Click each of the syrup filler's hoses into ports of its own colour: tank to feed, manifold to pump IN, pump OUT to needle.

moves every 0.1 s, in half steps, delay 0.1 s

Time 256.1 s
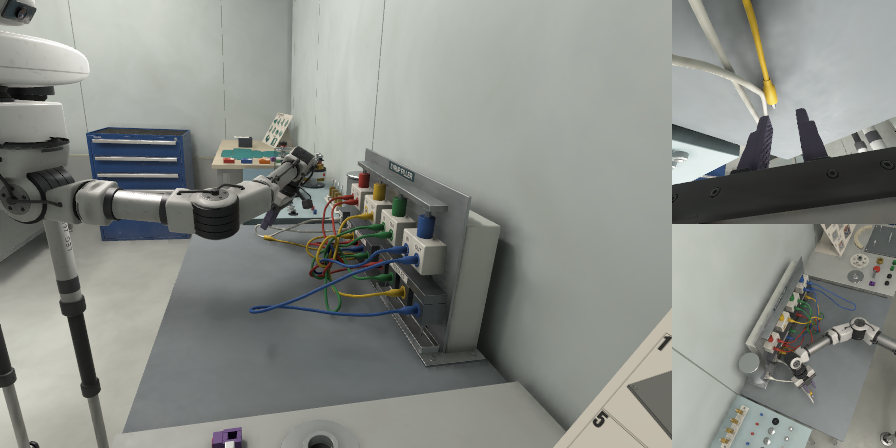C519 R450603526455589511475500403028e440565438

R502500499480504503500e502472532
R502498499472504506500e502454542
R503500498472504509500
R502500499472506509500
R502502499472506509500
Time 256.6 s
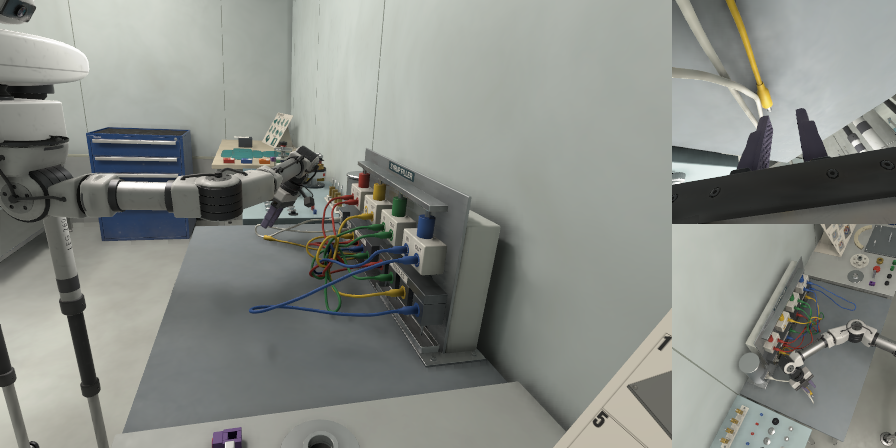C519 R450603526451587495473479406028e440559446

R502500499473506511500
R500500497473506513500
R502500499474506512500e485440559
R502500499477504510500e484442555
R504502499486504505500e488470537
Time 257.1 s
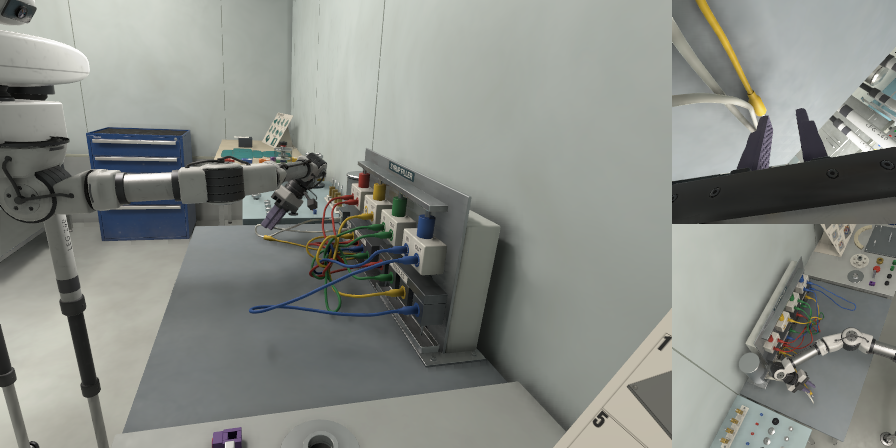C519 R450604525442578477472454416028e438554460

R500516500
R502516499
R500512500
R500508503
R500508507
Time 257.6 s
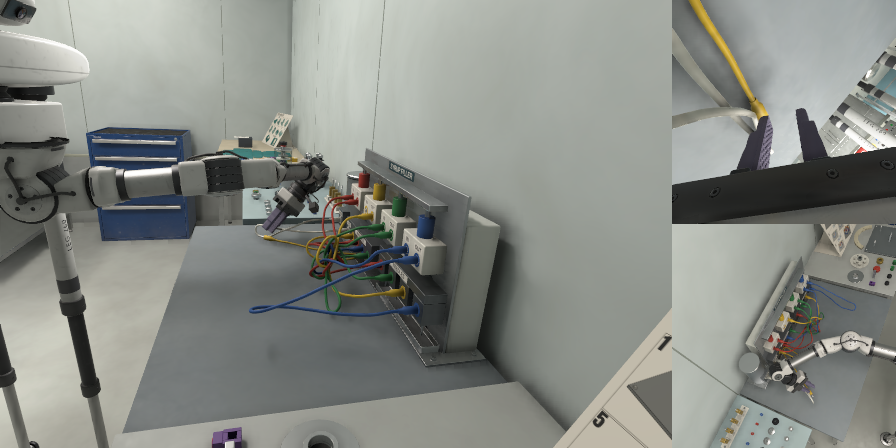C519 R451607525440576475472450418028e436551465

R502506506e496498508
R502506506
R502504506
R502506506
R502506506508500497500
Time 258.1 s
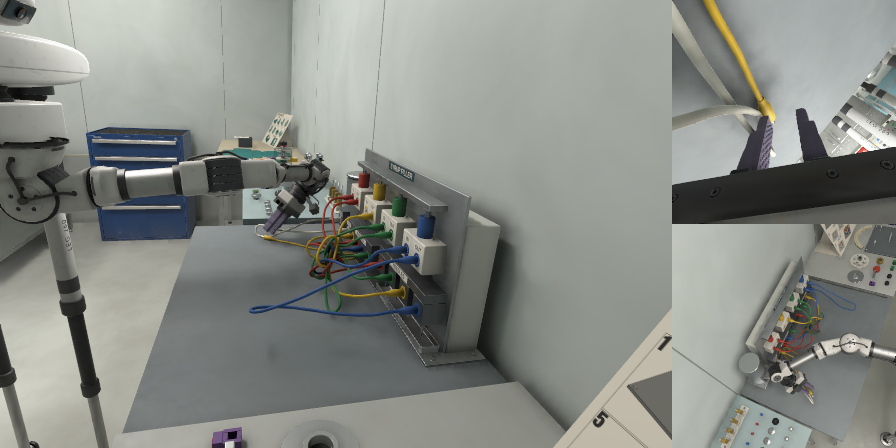C519 R451608526440576475472450418028e435552467

R502508506516500495500
R502510503526500491500
R501514504531500488500e515488431
R501516502537502486500e516490415
R500518500540502487500e514508406
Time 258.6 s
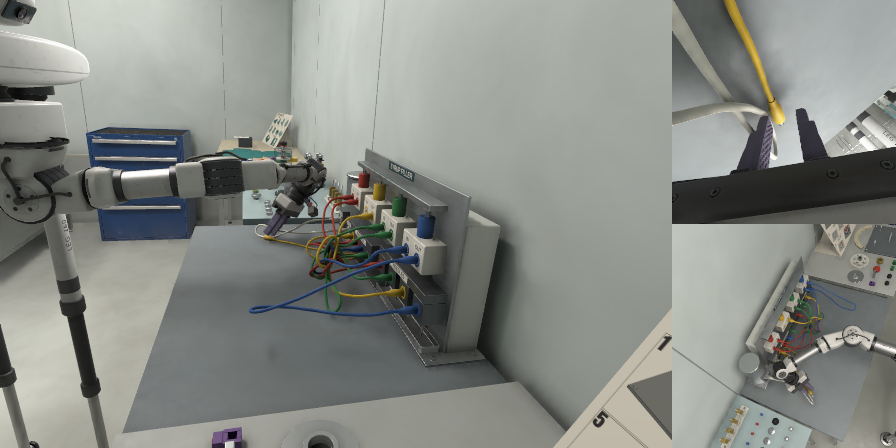C519 R452611528446583490469469410028e438551458

R498518497542502486500
R498518497537500486500
R499512498524500492500
R498508501509500498472
R501506504
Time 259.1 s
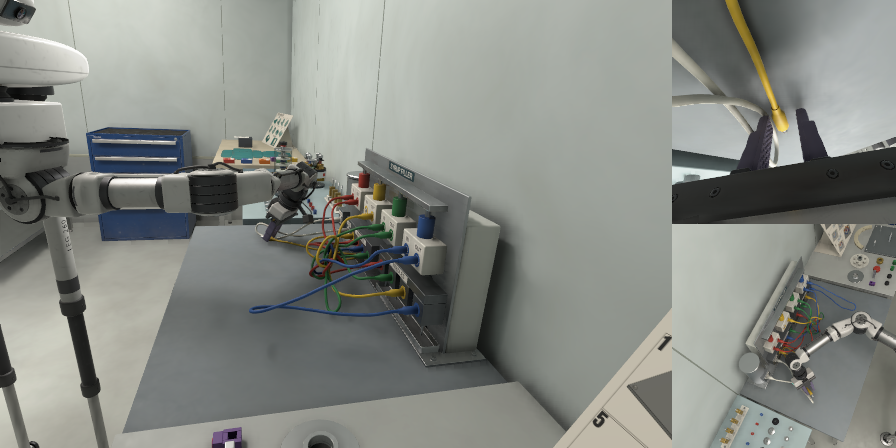C519 R451613527455588517466501406028e440554436

R502506509
hold
R501506504
hold
hold
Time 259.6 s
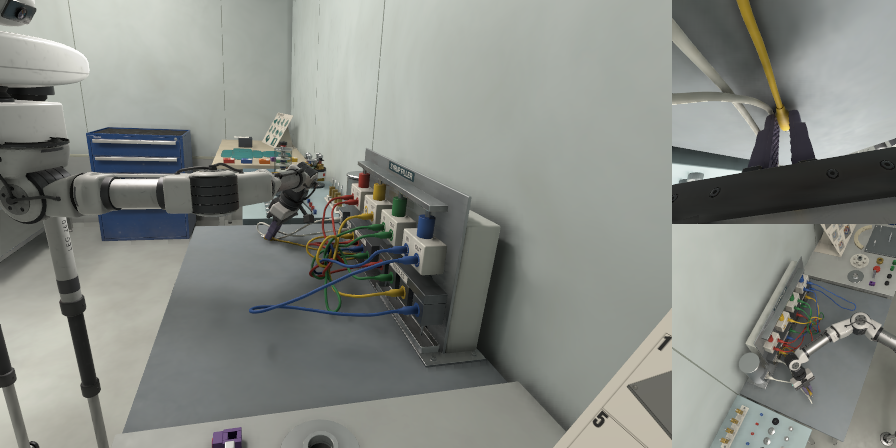C519 R452613529455588518466501406013e440554437

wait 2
R499500498
R499492498
R500476497497504500500
R504460495500508500500e498472491
R511438489500516500500
R518422484500524500500
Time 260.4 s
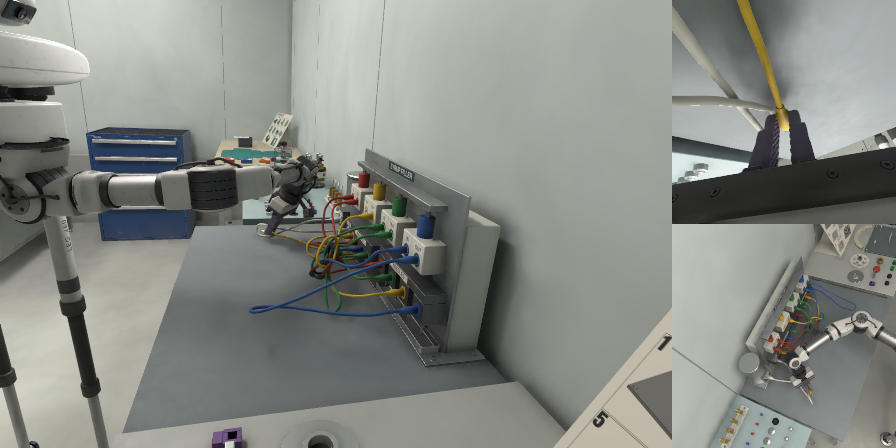C519 R452607528456588519462501407013e440551436

R527406477500538500500e489450456
R533400470500548500500e483440445
R540398464499556498500e477436440
R544404462499560498500e473440438
R545420460500562500500e475458441
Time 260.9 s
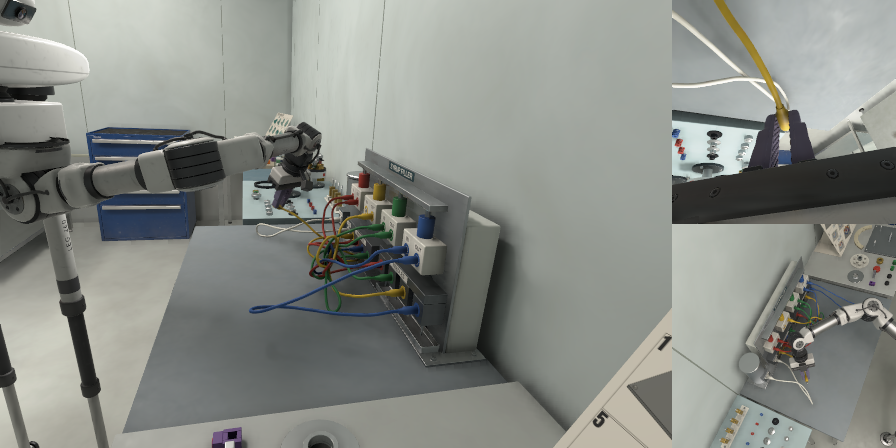C519 R461582521467588534429501429013e436538424

R545436460500564500500e477474444
R548456461499564498500e477480447
R548470461499564498500e480490450
R547482459499564498500e480488455
R548488458500564500500e481492459
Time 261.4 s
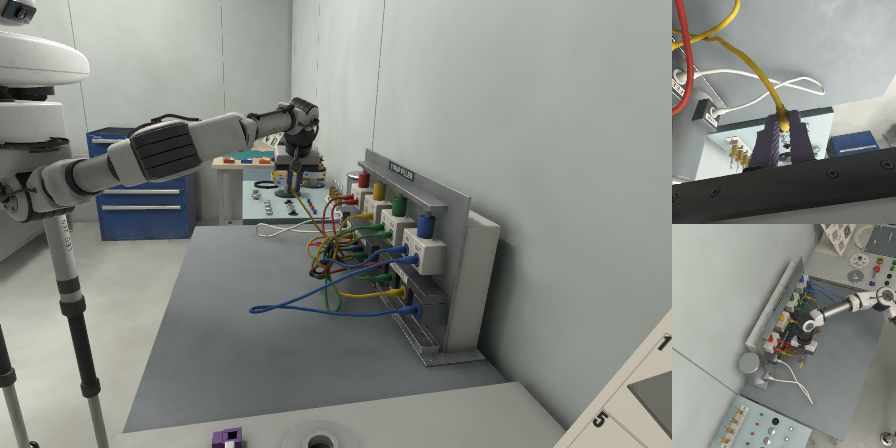C519 R473569510491588546402501479013e430530410

R550488460499564498500e483496465
R548490461497564500500e489506473
R547490459497564500500e489496479
R548492458500564500500e491500482
R548490458499566498500e491492489
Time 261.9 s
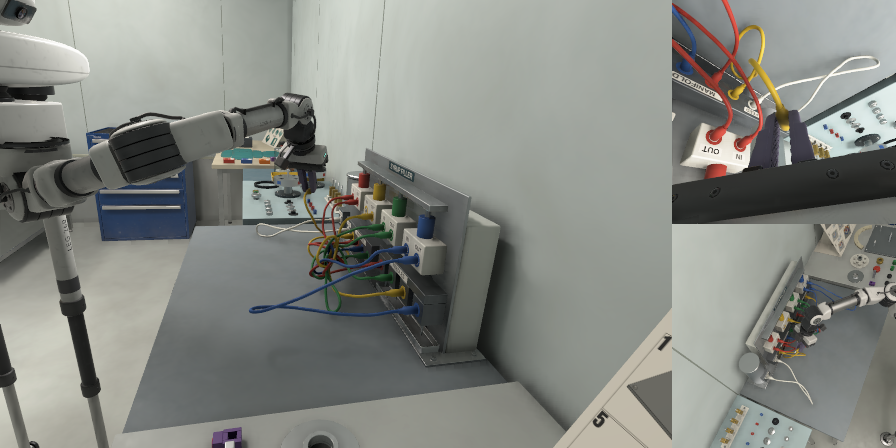C519 R486566500517589543406501535013e426530402

R548490461500566500500e498498497
R547492459498564501500e497490502
R548496458498564501500e503500508
R547500459499562498500e507500512
R545504463499560498500e509504516
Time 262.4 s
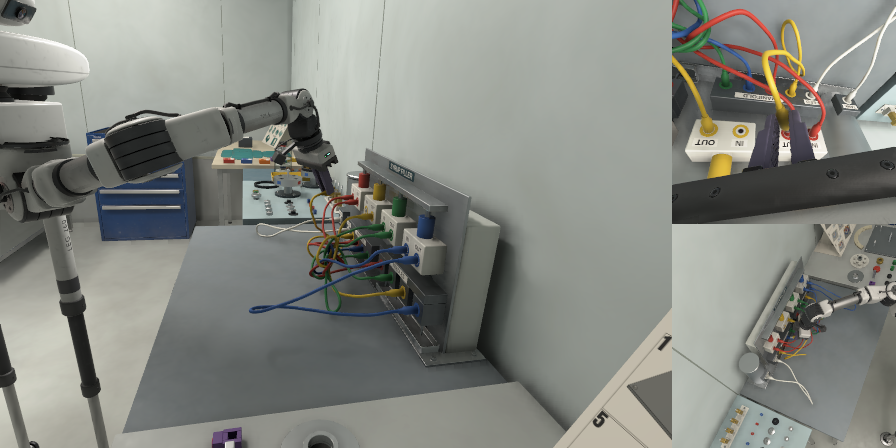C519 R498564489536589527440500580013e425529401

R541510468500552500500e513512517
R537518476500542500500
R532526483500530500500
R526526491500520500500
R519524495
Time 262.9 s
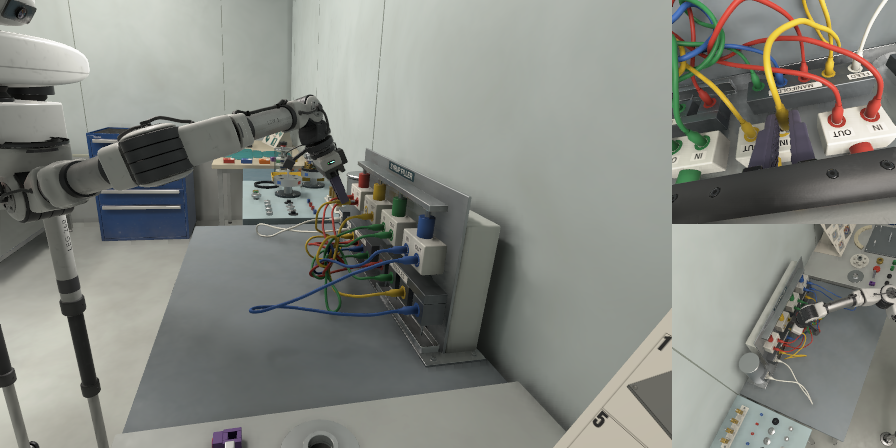C519 R508569483544589512475500597013e428531405

R513522500
R508516501
R504510502
hold
R500502500
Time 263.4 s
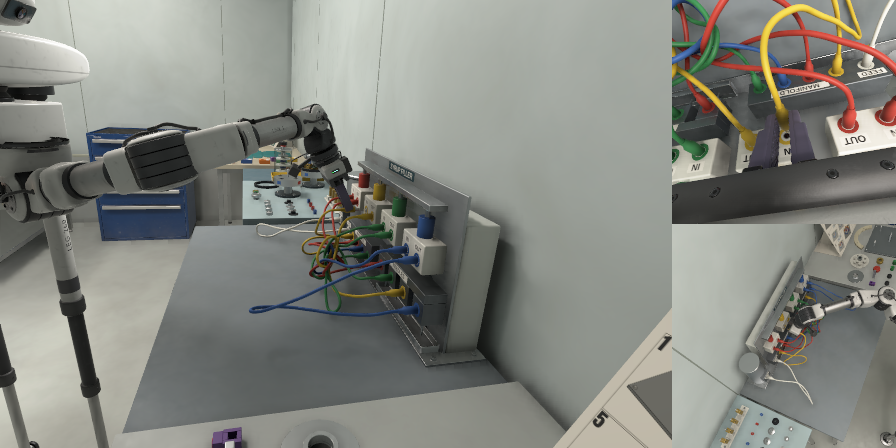C519 R511573483544589511477500597013e430534406

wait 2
R500500500
hold
R503498498498502501500
R506496495498502504500
R509496496
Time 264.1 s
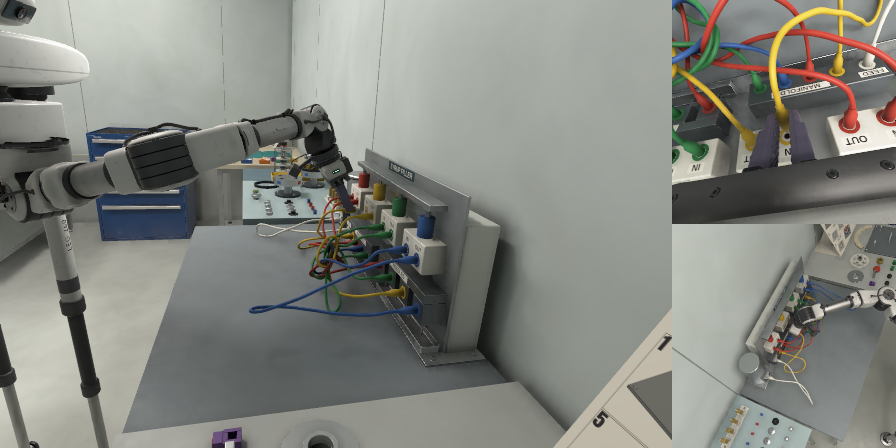C519 R511573482543589510478500597013e430534406

R509498498
R510500500
R510500503
R510500503
R510502503
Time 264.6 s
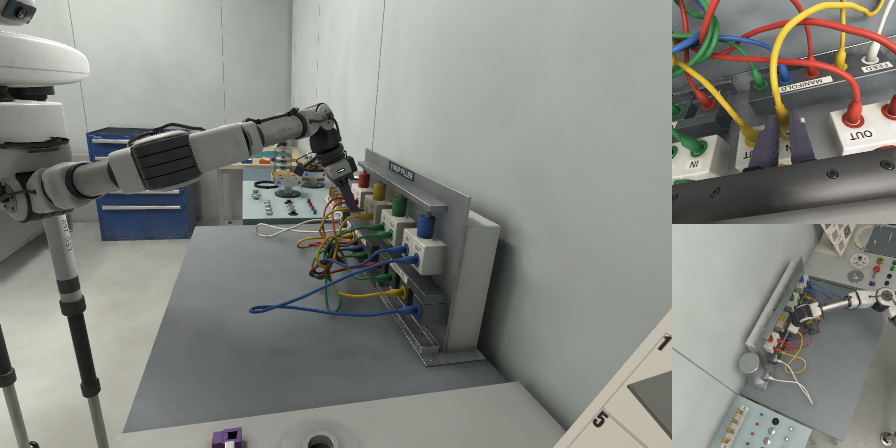C519 R513573482542590510478500597013e431534408

R511502501
R511502501
R511502501
R512500503500500497500
R514498505
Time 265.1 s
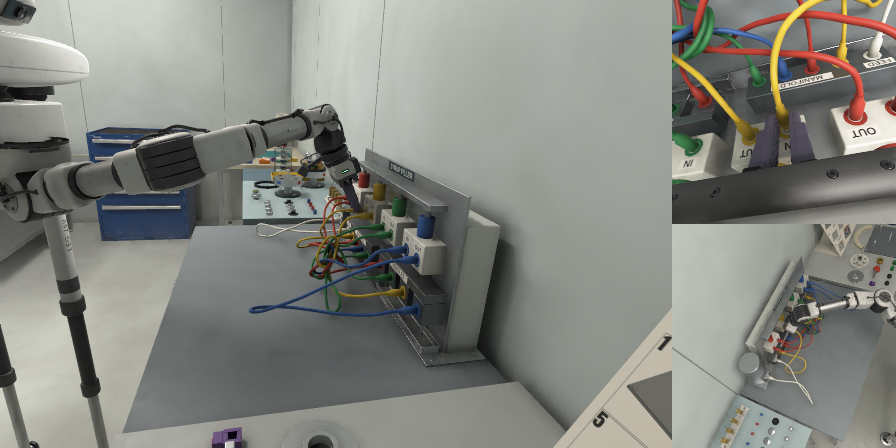C519 R516573482542590510478500597013e432535410

R518498504501500494500
R521498504
R521498504
R525498506502500493500
R528498507503500490500
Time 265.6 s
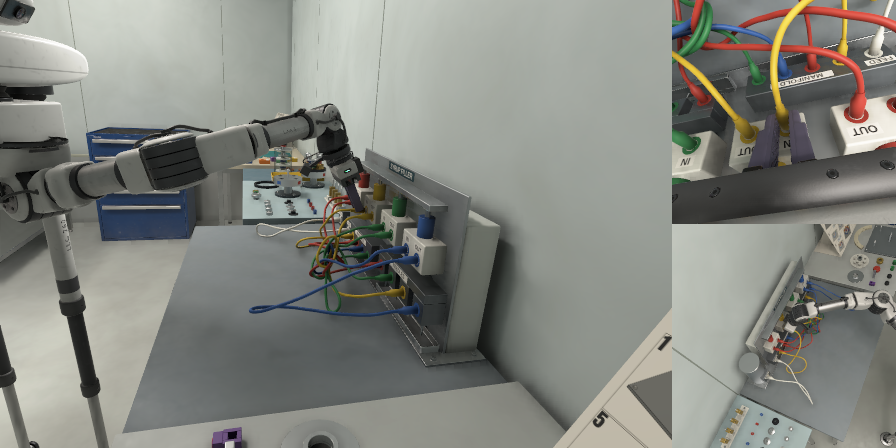C519 R517573483541591509478500598013e432535412

R532498508503498488500e500498503
R536498508e500498503
R536498508503500485500
R536500508
R536500508505500486500
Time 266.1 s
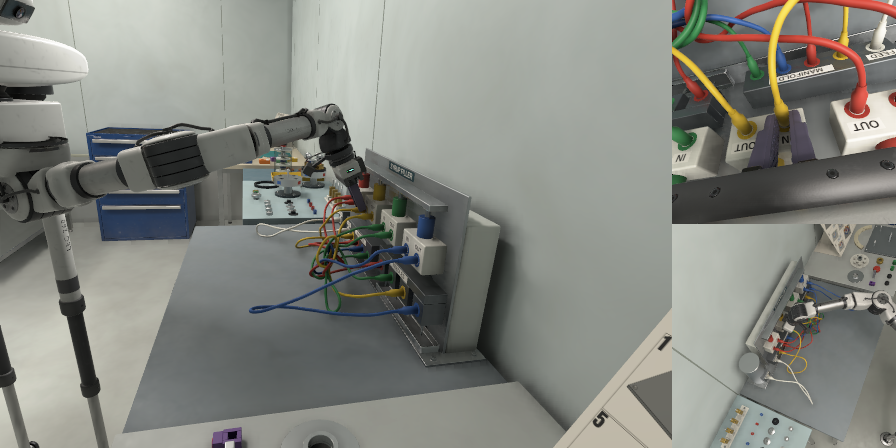C519 R519573483543590509478501597013e433535414

R537500509506500485500
R503504500500500500500
hold
hold
hold
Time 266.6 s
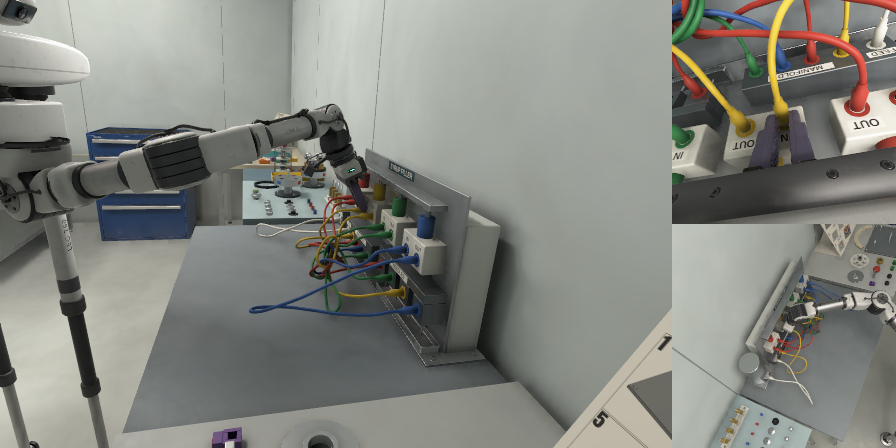C519 R519573483543590509477501597012e433535413

hold
hold
R500502500500500500500
hold
hold
hold
R500500500
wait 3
R500500500500500500510
R500500500500500500509
hold
hold
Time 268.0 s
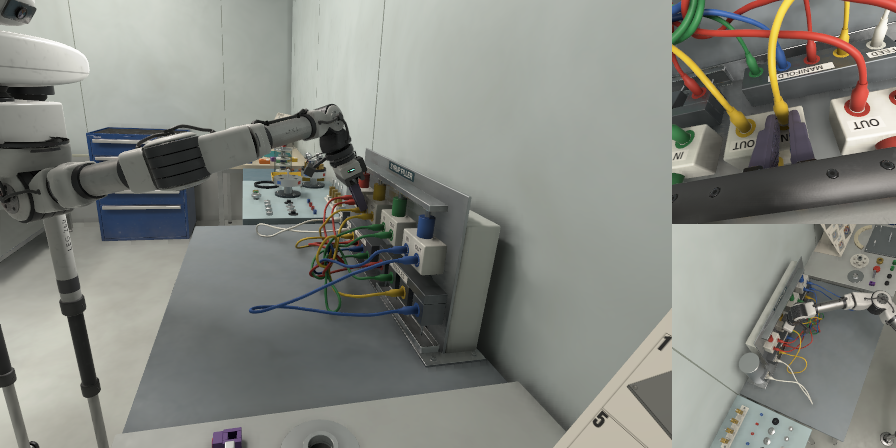C519 R519573483544590509477501597012e433535413

hold
R499504498
R497510500
R494514499503502500500
R492512499
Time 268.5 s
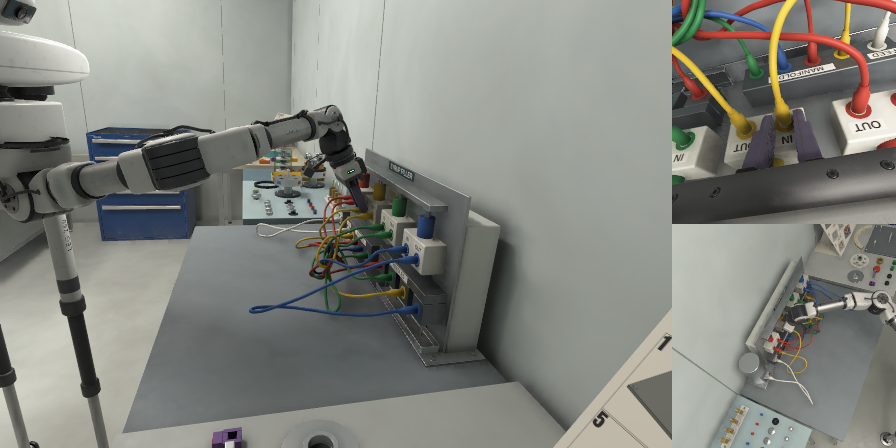C519 R519574483543590509477501597021e433535413

R495506496502500499500
hold
hold
R500502500500500500479
hold
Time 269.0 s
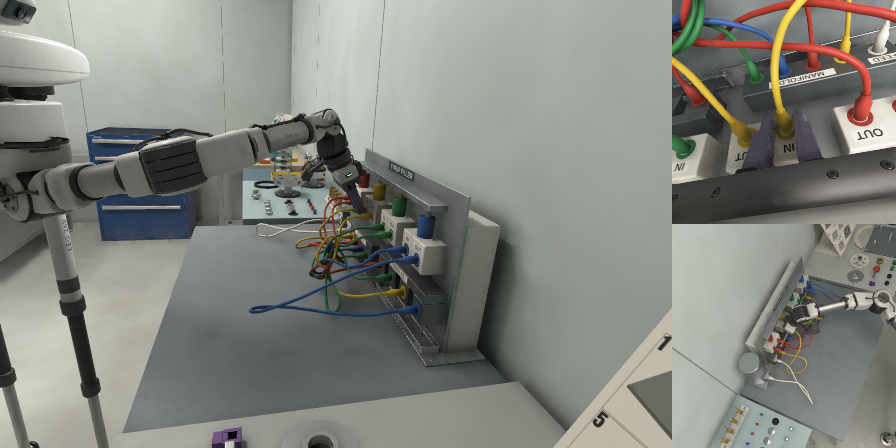C519 R518575483544589510477500597021e432536411

hold
hold
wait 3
R504500502502500499500
R510500503500500497500
R512498503
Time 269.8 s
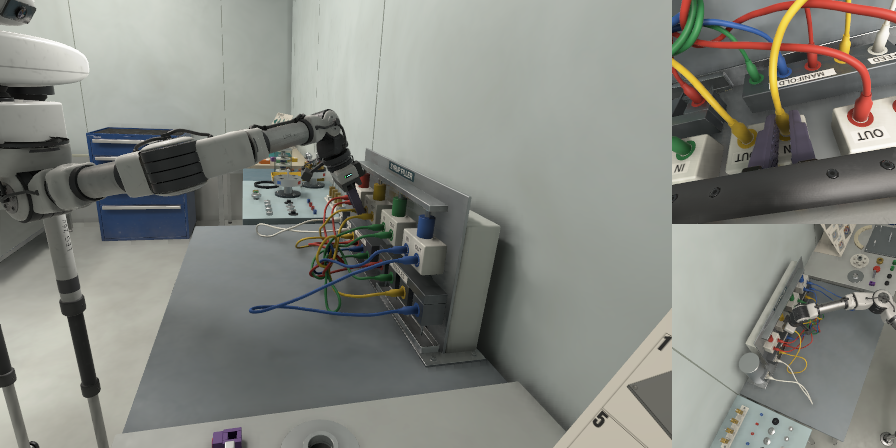C519 R518575483544589510478500597013e432537411

R518498504501500494500
R521500504502500493500
R526500505503500490500
R530500507
R533498507503500490500
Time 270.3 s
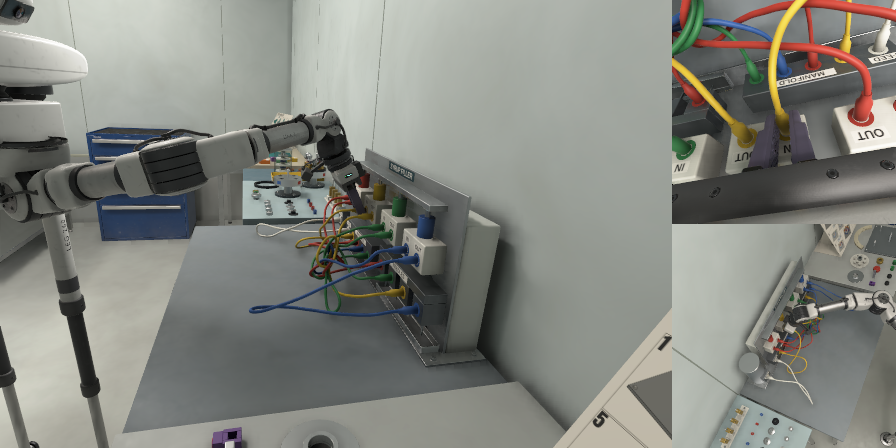C519 R518575483544589510478500598013e433537412

R533498507504500489500
R503504500500500500500
hold
hold
hold
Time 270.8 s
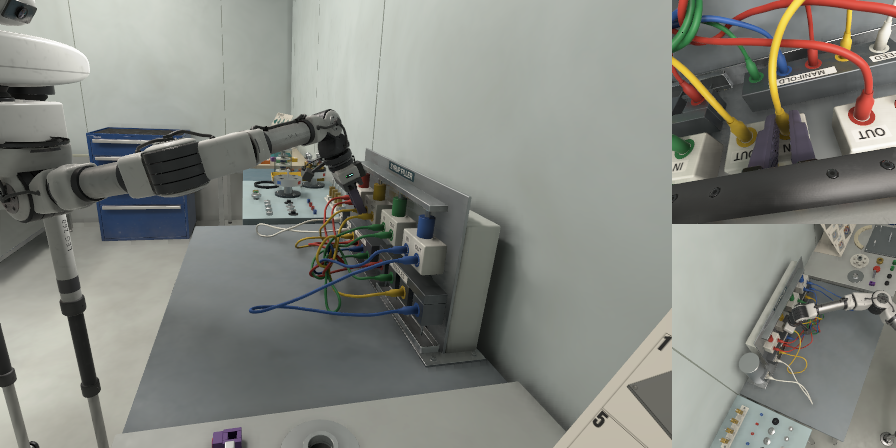C519 R519575483544589510478500598013e433537411

hold
hold
R501504502498500504500
R498504501499500508500
hold
hold
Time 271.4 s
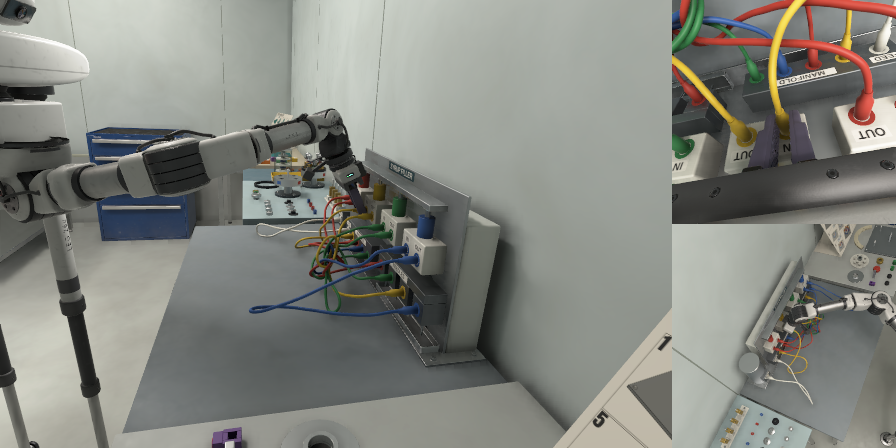C519 R519575483542590509478500598013e433537412

hold
R498504501500500503517
hold
hold
hold
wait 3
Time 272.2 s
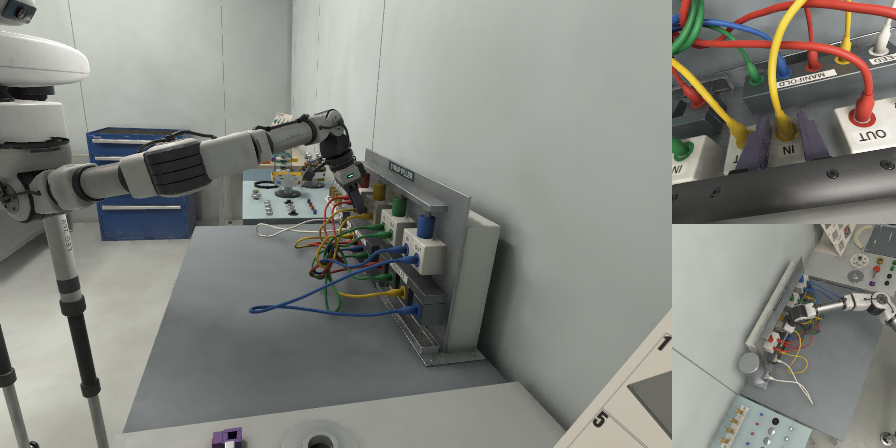C519 R519576483541591509478500598030e433537413

R497494500
R493486498
R485474497
R478464494500500500503
R466454491e484466482
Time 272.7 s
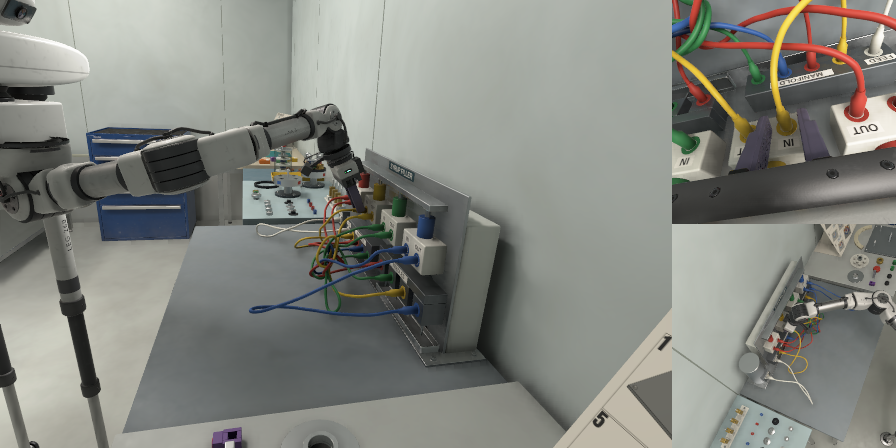C519 R517572483541591509478500598030e433536412

R452446486498500501509
R438442482
R429444479500500500505
R422446477e476494453
R421446475500500503504
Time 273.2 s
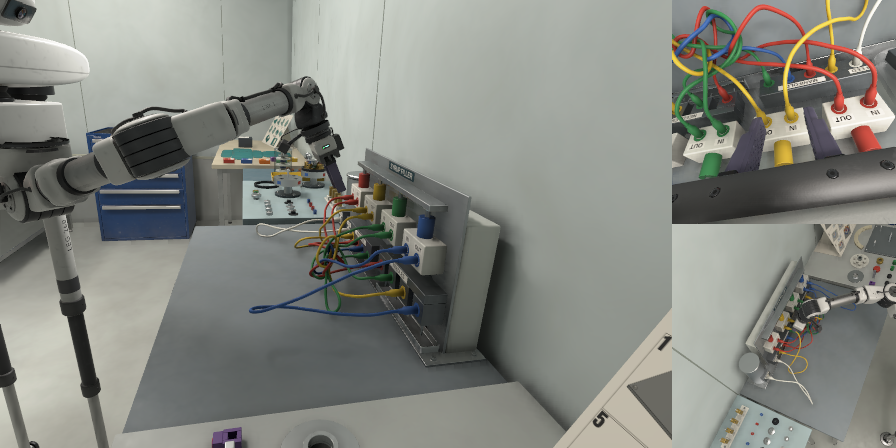C519 R502558478542590509478500598044e427528404

R427454478500500503500
R438460482
R456470488
R474482492
R488492497
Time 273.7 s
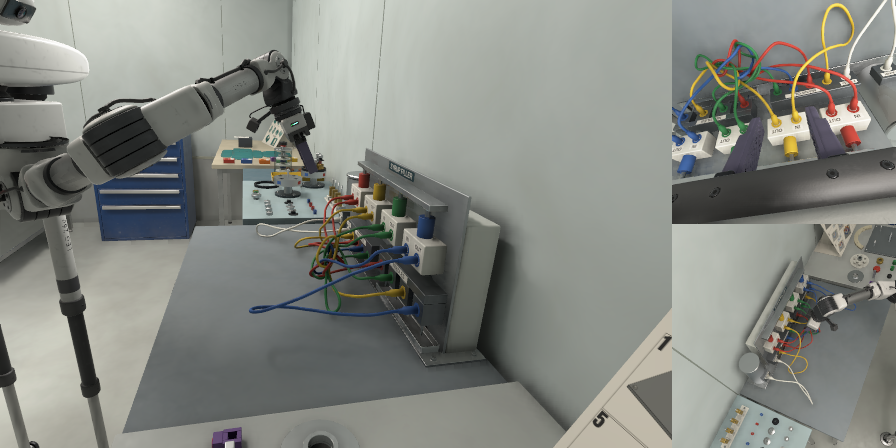C519 R487547474541591509478500598048e421525395

R496498498500500500503
hold
hold
hold
hold
